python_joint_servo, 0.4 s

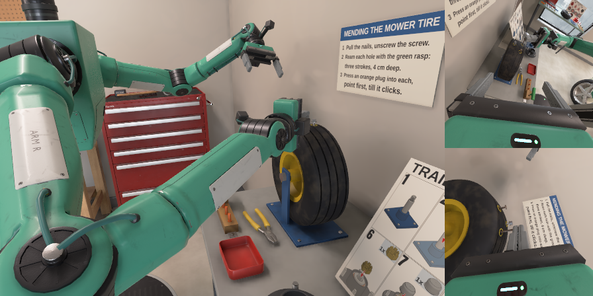R joints 18 61 -25 117 -121 9 -86, 634 -276 329, 82 58 0, 1 -1 100, 1. L joints 74 23 -48 75 -73 85 -33, 678 26 424, -12 -80 -59, -97 -2 23, 110. Torso joints 633. Base. Camera 253 -846 483, 27 91 -32, 95 -30 -6
right.servo_j([0.322, 1.057, -0.439, 2.037, -2.104, 0.155, -1.493])
right.gripper.move(0.001)
left.servo_j([1.284, 0.399, -0.835, 1.314, -1.268, 1.478, -0.568])
left.gripper.move(0.110)
torso.move(0.633)
base.move(0.000, 0.000, 0.000)

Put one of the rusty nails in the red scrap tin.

right.servo_j([0.351, 1.059, -0.407, 2.057, -2.096, 0.199, -1.470])
right.gripper.move(0.000)
